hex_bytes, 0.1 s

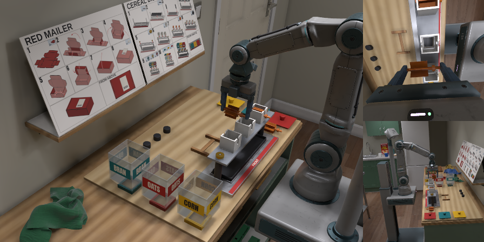R 217 716 1204, 0 100 1, 84 0 -55, 85. Base. Camera 967, 2 54 84, 100 -4 0

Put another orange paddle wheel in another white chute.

71688680880080080047E800800800
